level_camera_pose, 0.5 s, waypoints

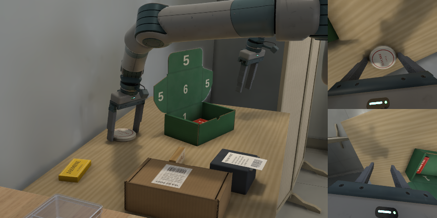R 350 441 1696, -13 98 12, -66 0 -75, 64. L -132 555 1423, -13 98 12, -67 0 -74, 116. Base. Camera 573, 1 31 95, 100 -3 0
R587610674487598512434500425064 L467639606487598512433500426116 B500500500

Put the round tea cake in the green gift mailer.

L467639606487599511432500426108
